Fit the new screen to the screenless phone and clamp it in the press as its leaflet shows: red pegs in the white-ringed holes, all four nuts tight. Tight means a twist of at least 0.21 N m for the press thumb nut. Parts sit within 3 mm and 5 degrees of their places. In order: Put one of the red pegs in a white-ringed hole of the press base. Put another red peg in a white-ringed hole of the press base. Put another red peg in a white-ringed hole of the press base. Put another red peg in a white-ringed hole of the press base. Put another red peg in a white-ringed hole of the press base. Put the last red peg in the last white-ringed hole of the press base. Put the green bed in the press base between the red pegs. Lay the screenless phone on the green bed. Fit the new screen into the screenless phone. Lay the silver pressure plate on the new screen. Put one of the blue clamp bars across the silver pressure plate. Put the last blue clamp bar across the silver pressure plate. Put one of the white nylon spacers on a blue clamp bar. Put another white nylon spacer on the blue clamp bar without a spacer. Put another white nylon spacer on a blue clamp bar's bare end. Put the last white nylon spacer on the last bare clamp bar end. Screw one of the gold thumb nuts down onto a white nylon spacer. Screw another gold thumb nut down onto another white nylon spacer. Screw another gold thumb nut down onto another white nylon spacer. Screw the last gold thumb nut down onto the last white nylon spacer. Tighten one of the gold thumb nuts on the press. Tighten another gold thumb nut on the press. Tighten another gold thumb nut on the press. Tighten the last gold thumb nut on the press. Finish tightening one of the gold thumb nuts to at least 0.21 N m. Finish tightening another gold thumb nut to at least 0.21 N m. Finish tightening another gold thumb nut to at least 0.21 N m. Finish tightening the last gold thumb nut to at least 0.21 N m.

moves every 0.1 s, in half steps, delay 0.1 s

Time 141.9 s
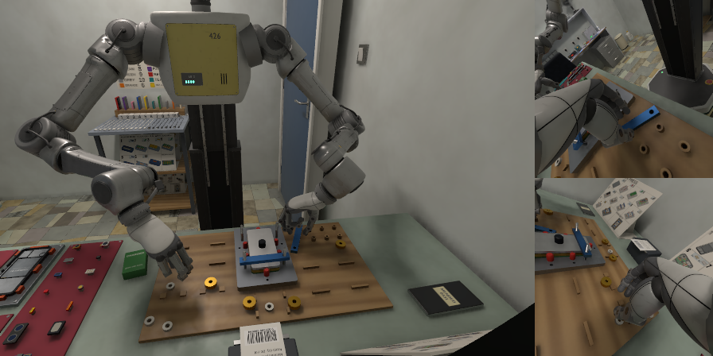C526 R447616365514598510577495436027t515529634i526573635m507572635r489543571e346555423 L524622411497600500597503478029t515472634i526427636m507427635r489457571e571562485

R483528496
R494520501
R499510502
R499502502
hold
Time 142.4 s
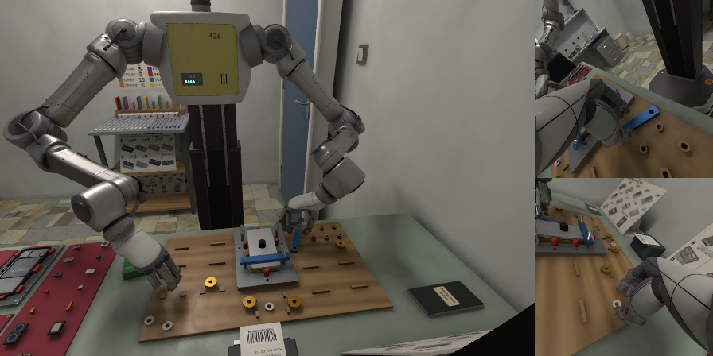C526 R441622363516598512581494441027t515529634i526573635m507572635r489543571e344552422 L524622411497600500597503477029t515472634i526427636m507427635r489457571e571562485

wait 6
R501498503
hold
hold
hold
Rt500498501i500502501m500499499
Rt498490502i498513503m499489491
Rt496476502i496523503m499477473
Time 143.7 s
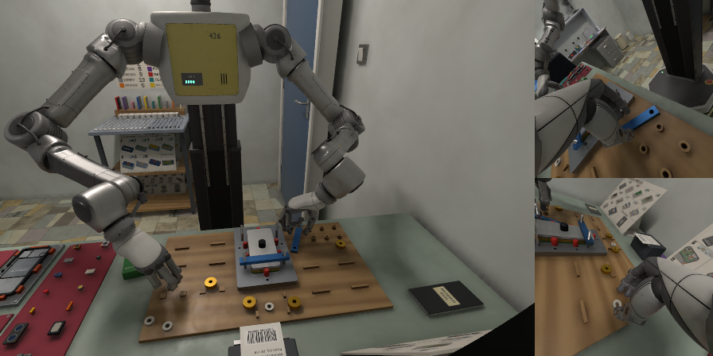C526 R442622363516598512581494441028t515528634i526573635m507572635r489543571e344552422 L524622411497600500597503477029t515472634i526427636m507427635r489457571e571562485

Rt495468499i494532499m500478458
Rt496474498i495526496m501488462
Rt497483497i494515496m501496476
Ri496506498
Rm500500494
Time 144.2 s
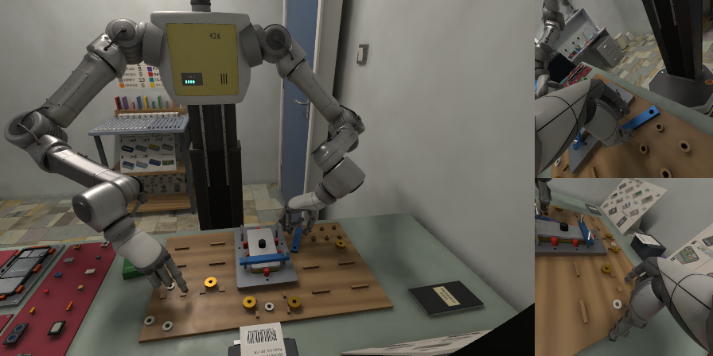C526 R442622363516598512581494441069t509493634i519610635m506547587r489543571e344552422 L524622411497600500597503477029t515472634i526427636m507427635r489457571e571562485

Rm500501496
hold
hold
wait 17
R499500502t500502500i500496501 L499506502
Rt501506501i500491502 L499514502
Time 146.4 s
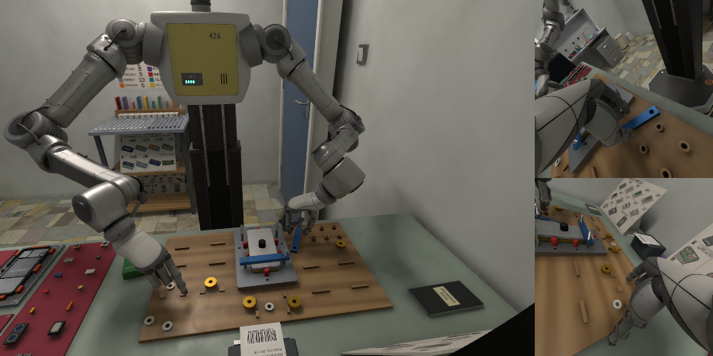C526 R442622363516598512581494441073t509490633i516612634m507547581r489543571e344552422 L524622411497600500597503477029t515472634i526427636m507427635r489457571e571562485

Rt501509501i500489501 L499520502
R499500502t502510500i500489500 L499520502
Rt502510500i500490498 L499514502
R500500504t502510498i500490495 L499508502
Rt502510495i500490492
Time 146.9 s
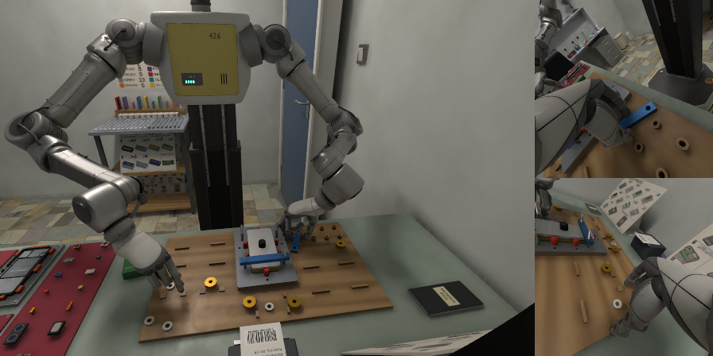C526 R441623363516598512581494441053t511502634i516597635m507547581r489543571e344552422 L524627411497600500597503477029t515472634i526427636m507427635r489457571e569564485

R499500502t503510492i500490490 Lm500499501
Rt502510490i500490493
Rt502510493i500490496 Lt500498501i500504500m500502501
Rt502509496i501491499 Lt501496501i500506500m500504501
Rt501507499 Lt501496500i500506500m500505500
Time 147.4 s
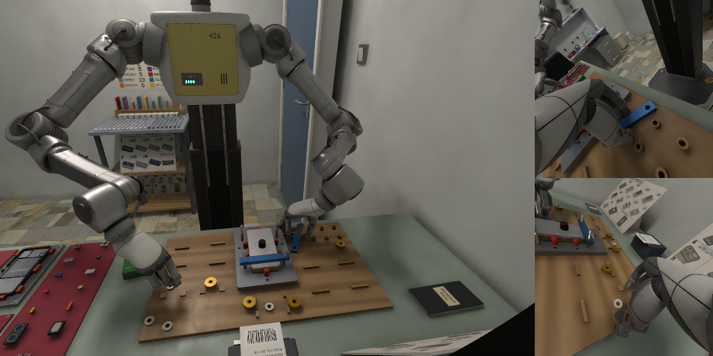C526 R441623363516598512581494441028t514519623i517579624m507547581r489543571e344553422 L524627411497600500597503477028t515472634i526428636m507428635r489457571e569564485

R499500502t501505500 Lt501494500i500506500m500506500
Rt501504500 Lt501493500i500506500m500506500
Rt498494502i500498500 Li500506500m500506500
Rt500500499i501495499m500500498r500501498 Lt502491499i500502499m500506499
Rt500501499i500499500m500500499r500501500 Lt501491498i499503499m500502499
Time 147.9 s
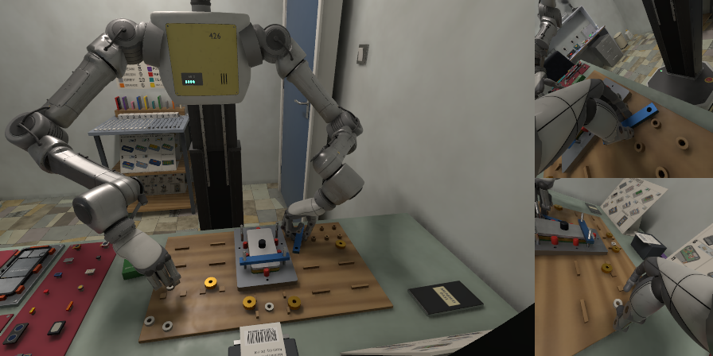C526 R441623363516598512581494441018t516526623i517574623m507547580r489543571e344553422 L525627411498600500597502478018t515470636i526436636m507436636r489457571e569564485

Rt501507498i500498499r500500499 Lt502486496i499505498m500504497r500500498
Rt500501500i499502500m500500501r500500501 Lt502481495i499507498m500506497r500500497
Ri500501500 Lt502482495r500500497
Rt500500501i500502501r500500501 Lt502482495i499507498m499507497r500500497
R499500502 Lt502482495r500500497
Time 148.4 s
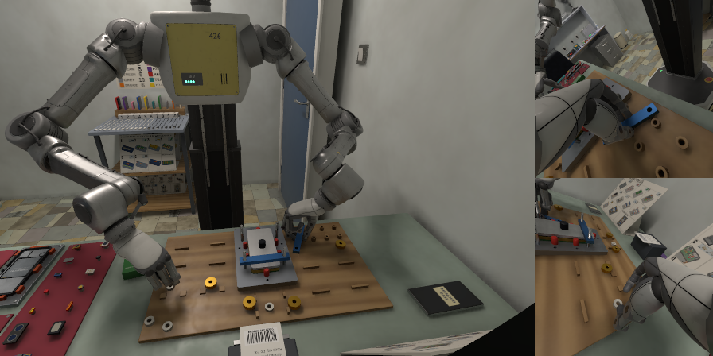C526 R442623363516598512581494441016t516527622i518572623m507547580r489544571e344553422 L525627411498600500597502478016t515469635i526437636m507437636r489457568e569564485

Lt502482495r500500497
Rt500501500 Lt502482495r500500497
R499500502 Lt502482495r500499497
Lt502482495r500499497
R501500503 L496498502t502482495
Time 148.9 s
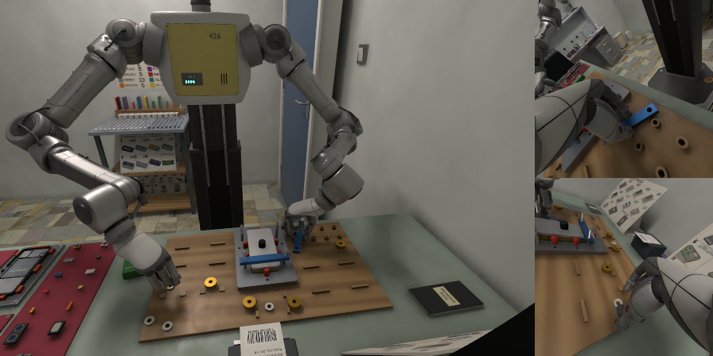C526 R441624363516598512581494441016t516528623i518573624m507547580r489544571e344553422 L525627411498600500597502478016t515469635i526437636m506437636r489456564e569564485

R501500503 L496486502t502482495r500499498
R498500503 L499464502t502482495
R498500503 L497440501t502482495i498508497r500499499
R499500502 L490422501t502482495r500499499
R499500502 L487428501500492500500t502482495
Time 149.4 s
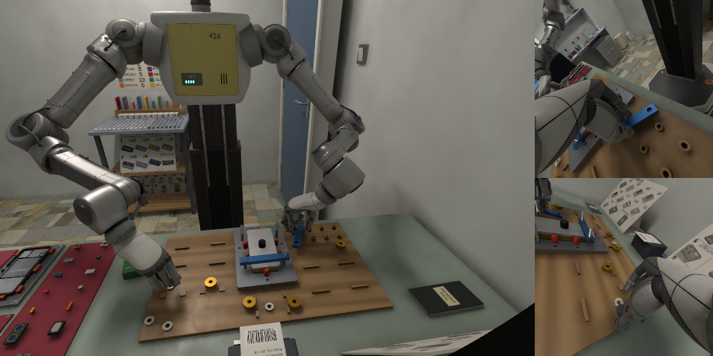C526 R441624363516598512581494441016t516528623i518573624m507547580r489544571e344553422 L524620411498600500597502478015t515468635i526437636m506437636r489455561e571562485

R499500502 L484452499502480501500t502482495
L484474499502470501500t502482495
R501500503 L485484498500466500500t502482495e491516525
R501500503 L485488498500462500500t501482495e486520529
R499500502 L483490501500462500500t501482495
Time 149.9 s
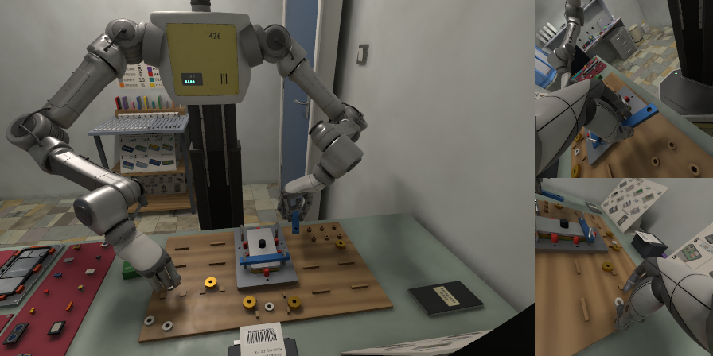C526 R441625363516598512581494441016t516528623i518573624m507547580r489544571e344553422 L521608410498600500600502497015t515468635i526437636m506437636r489454560e573561488

R499506502 L483490501500462500500t501482495
R499516502 L482492498499462502500t501482495
R499520502 L482494498497462501500t501482495
R499516502 L479494499498462499500t501482495
R499508502t501504500i500496500 L478494500500462500500t501482495
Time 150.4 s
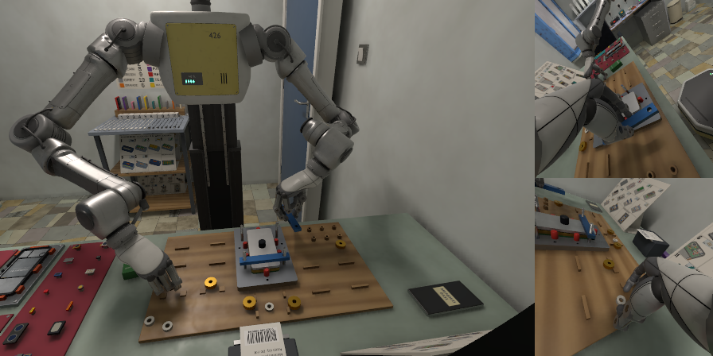C526 R442628363516598512581494441016t516528623i518573624m507547580r489544571e346554423 L516607409497600499595503532015t515468635i526437636m506437636r489454560e569566497

Rt501506500i500495500 L478494500500462500500t501482495
Ri500495500 L478494498498462499500t501482495e457536523
Rt501506500i501495500 L478494498498462499500t501482495e449540520
Rt501506500i501495500 L479494499498462499500t501482495
Rt501505500i501495500 L478494500498462499500t501482495
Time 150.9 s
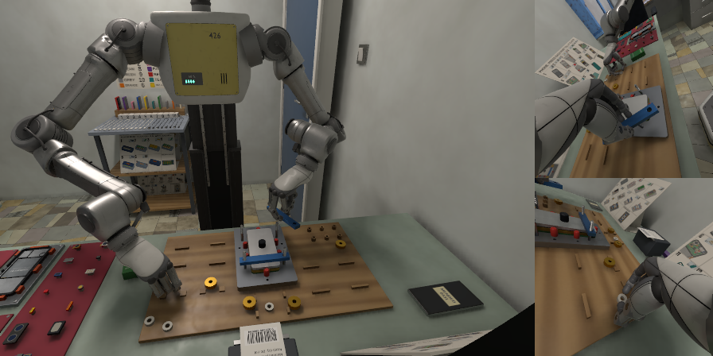C526 R442629363516598512581494441007t517534623i518568624m507547580r489544571e346555423 L511605409498600499578503563015t515468635i526437636m506437636r489454560e560575504

Rt500501500i500499500 L477494499498462499500t501482495
Rt500504498i500497498r500500499 L478494498500462500500t501482495
Rt500505498i500495497m500500497r500500497 L479494499501462498500t501482495
R499496502t501507498i501494497 L479496499501462498500t501482495
R499488502t501507498i501493498m500500496r500500497 L478494498498462499500t501483495
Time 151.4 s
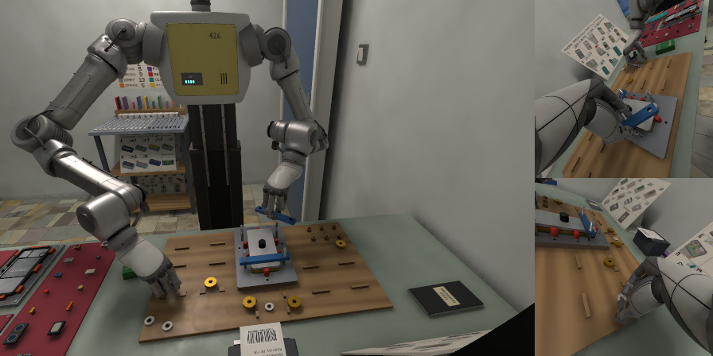C526 R441629363516598512581494441003t517537622i518566624m507547579r489544570e346555423 L506604408498600498550503586015t515468635i526437636m506437636r489454560e545583508

R499478502t501508497i502492497m500500497r500500497 L477494499498462499500t501483495
R501472503t501508497m500500497r500500497 L478496500499464497500t500482495
R501472503t501505498i501494497m500500497r500500497 L479496499501462498500t500483495
R502478501t500504499i500495498m500500497r500501497 L479496499501462498500t500483495e436514492
Rm500500497 L479496499501462498500t500483495e468506487
